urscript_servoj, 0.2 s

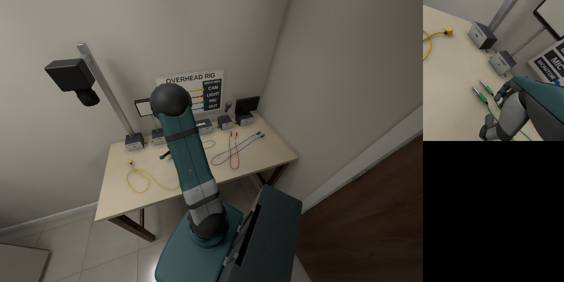R joints 33 29 128 -11 -5, 462 -245 912, -7 -1 -100, 87 -48 -6, 21, tips 17 22 106, 17 72 108, 6 44 75. Torso joints 677. Base. Head -59 47. Camera -19 104 1629, 36 -59 -73, -86 -52 0
servoj([0.5726, 0.5052, 2.2356, -0.1874, -0.0862])
rq_move(200)
set_thumb([0.017, 0.022, 0.106])
set_index([0.017, 0.072, 0.108])
set_middle([0.006, 0.044, 0.075])
set_torso([0.677])
set_base([0.000, 0.000, 0.0000])
set_head([-1.0269, 0.8138])

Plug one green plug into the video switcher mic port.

servoj([0.5860, 0.5252, 2.2366, -0.2485, 0.0565])
rq_move(199)
set_thumb([0.017, 0.021, 0.107])
set_middle([0.007, 0.044, 0.074])
set_base([0.000, 0.000, 0.0003])
